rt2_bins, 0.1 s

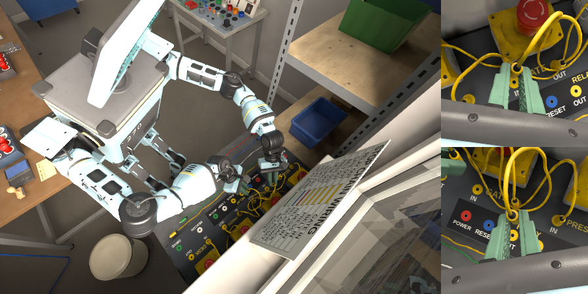R 612 -24 136, 58 6 -81, 17 -99 5, 13. L 704 66 120, 35 -46 -81, -83 -56 -4, 13. Base. Camera 645 -311 983, -23 44 -87, 90 44 -1

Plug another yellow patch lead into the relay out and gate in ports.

0 123 130 115 132 124 126 254 126 129 118 123 128 130 254 128 128 128
